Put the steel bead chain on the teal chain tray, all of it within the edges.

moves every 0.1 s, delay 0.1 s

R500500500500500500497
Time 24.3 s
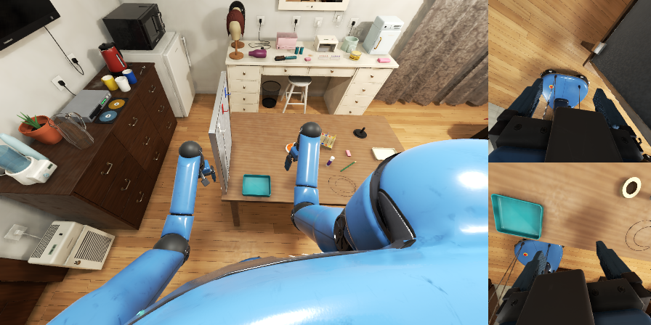C555 R564682372500600500594500535094e552647296 L453682348500600500594500535094e448641270

R496498500501498502500
R489494501503495505493
R481490502506492507500
R476488503507490510496
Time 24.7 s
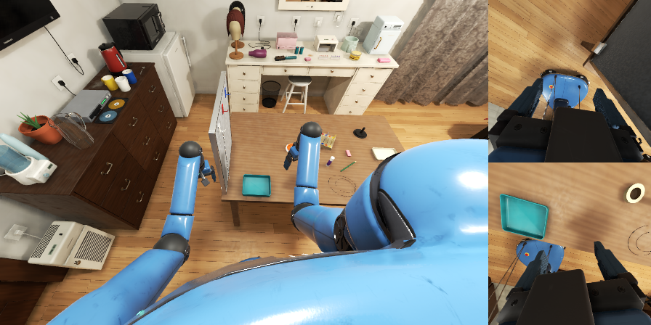C555 R559680373494600505591504542087e551647295 L453682348500600500594500535094e448641270

R473486503508488511500
R472486503508488511495
R472486503508488512500
R472486503508488512496
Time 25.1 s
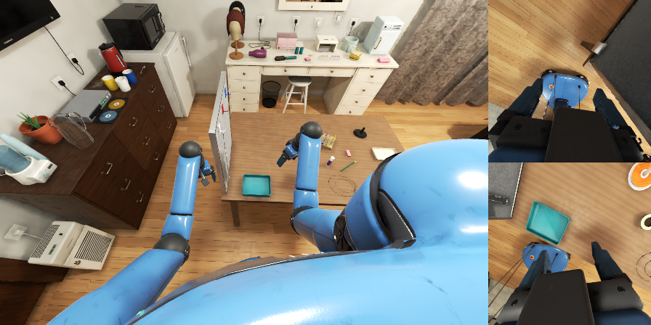C555 R548675374478597513582511556078e551648293 L453682348500600500594500535094e448641270

R473486503508488512500
R473485503508488512495
R473485502508488512500
R472485502508488511496
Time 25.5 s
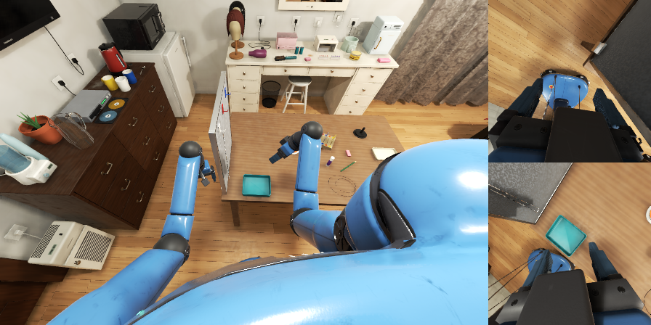C555 R536668375458589518567517572069e551648292 L453682348500600500594500535094e448641270

R472485502509488511500
R473484502509488512496
R473484502508488512500
R473484501508488512495
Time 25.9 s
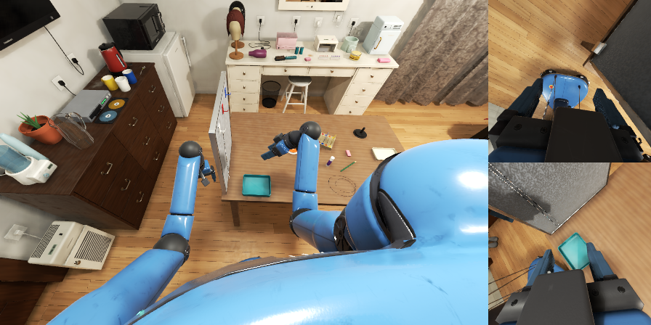C555 R524662376440578520550517585061e550648292 L453682348500600500594500535094e448641270

R473485501508488512500
R473484501508488511496
R473484501508488511500
R474484500508488512496
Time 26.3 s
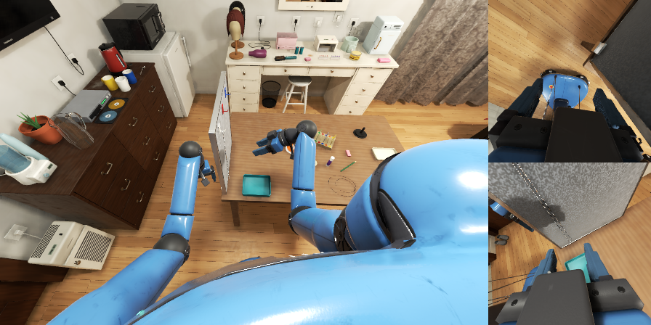C555 R510654377423562515528511595052e549647294 L453682348500600500594500535094e448641270

R474484500508488512500
R474484500508488511497
R477486500507489510500
R482488500506491509500
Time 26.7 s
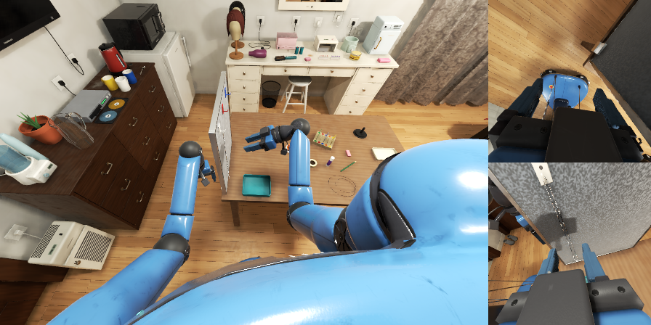C555 R499647377412547506509503600045e548646298 L453682348500600500594500535094e448641270

R488492500504494506500
hold
hold
hold
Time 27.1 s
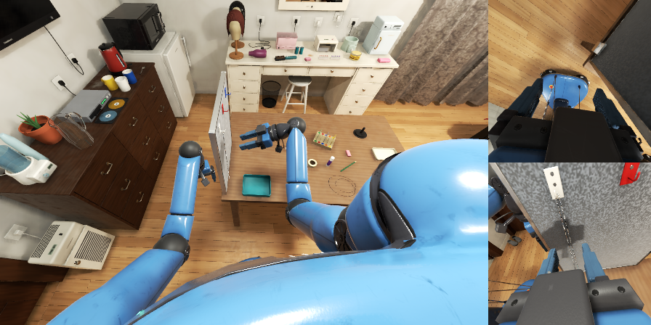C555 R496645377409542503503500600045e547645299 L453682348500600500594500535094e448641270

hold
R492499499500500500496
R482499499500500500489
R474499498
R471498498500500500485
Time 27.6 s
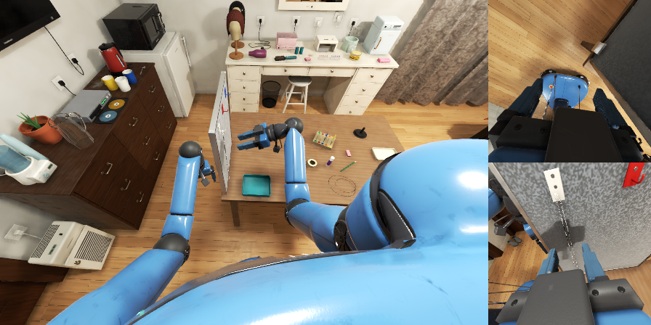C555 R492645377409542503503500600044e546646299 L453682348500600500594500535094e448641270

R474498499
R479499500
R486500500
R491500500
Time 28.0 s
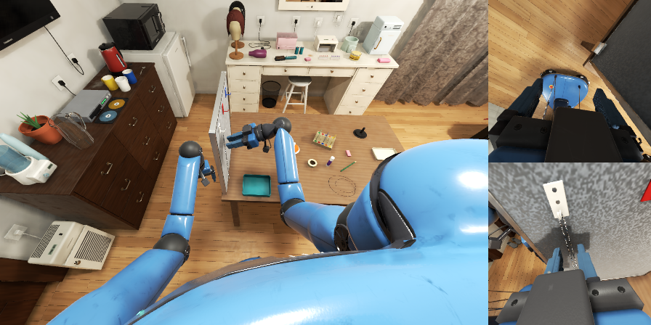C555 R481645376409542503503500600029e543645299 L453682348500600500594500535094e448641270

R495499500
hold
hold
R501500500500500500471
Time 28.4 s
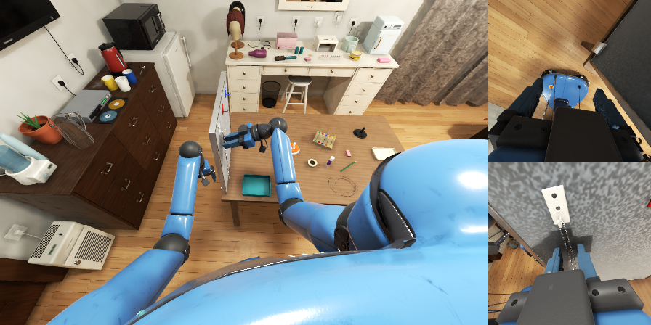C555 R479645376409542503503500600029e541645299 L453682348500600500594500535094e448641270

hold
hold
hold
hold
hold
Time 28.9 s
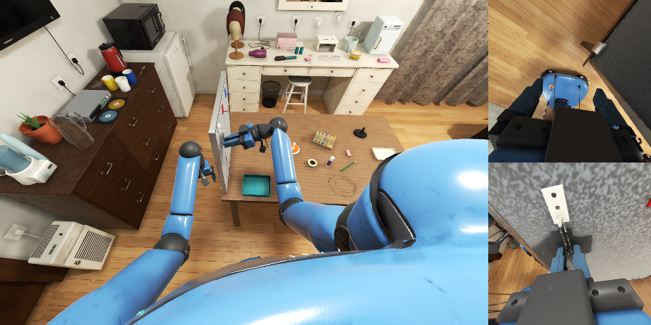C555 R479645376409542503503500600009e542645299 L453682348500600500594500535094e448641270

hold
hold
hold
hold
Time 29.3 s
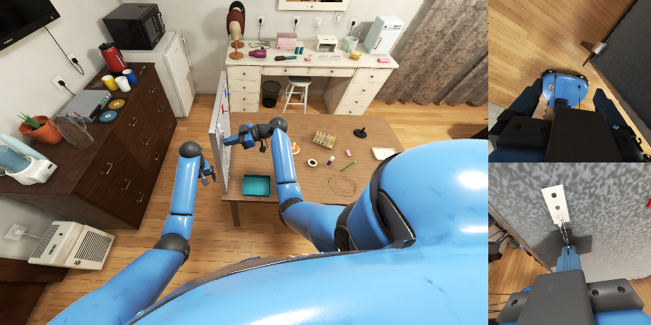C555 R479645376409542503503500600001e542645299 L453682348500600500594500535094e448641270

hold
hold
hold
hold
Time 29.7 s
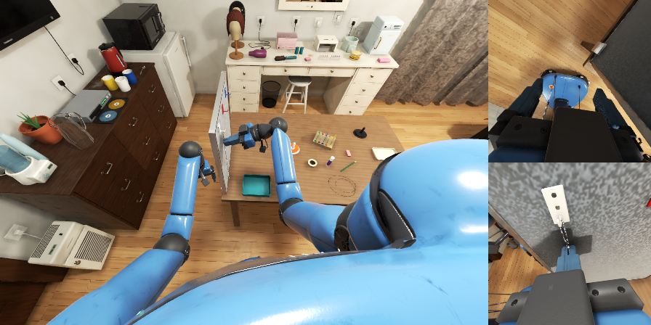C555 R479645376409542503503500600001e542645299 L453682348500600500594500535094e448641270

hold
hold
hold
hold
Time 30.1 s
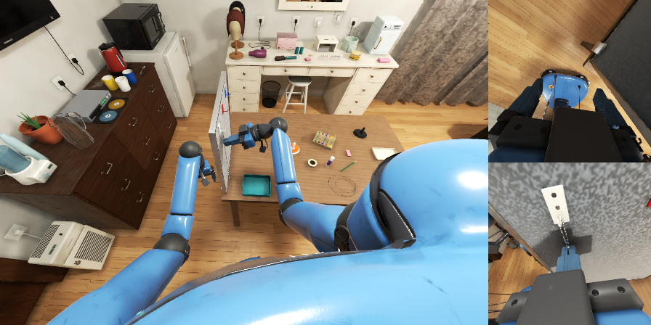C555 R479645376409542503503500600001e542645299 L453682348500600500594500535094e448641270

R507496499
R514491499
R517482499
R516474499
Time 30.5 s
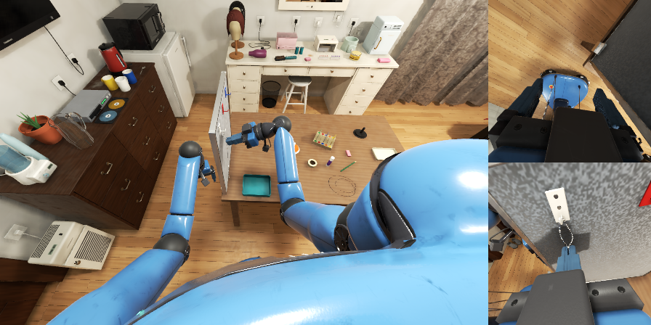C555 R484641376409542503503500600001e543645300 L453682348500600500594500535094e448641270

R513467499
R509462500
R506460500
R503460500500500500500
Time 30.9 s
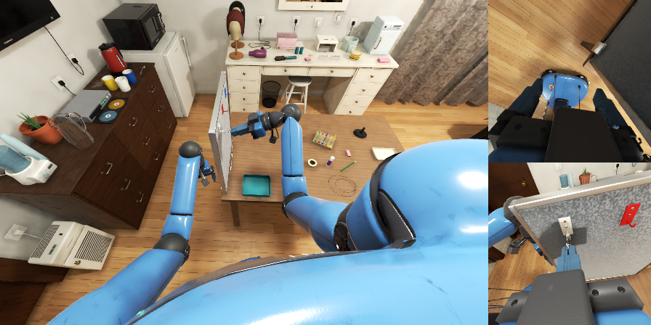C555 R488627376409542503503500600001e544643304 L453682348500600500594500535094e448641270

R502465500
R502471499
R502483499
hold
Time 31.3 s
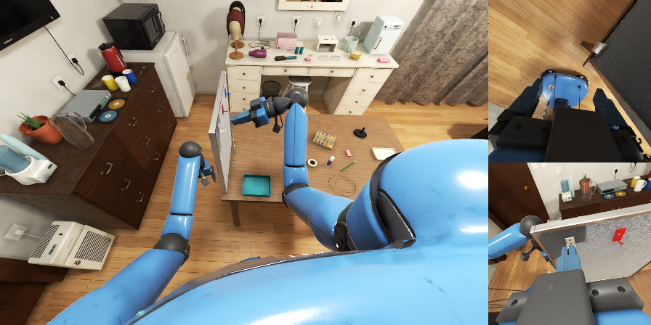C555 R489613376409542503504500600001e545639311 L453682348500600500594500535094e448641270

hold
hold
hold
hold
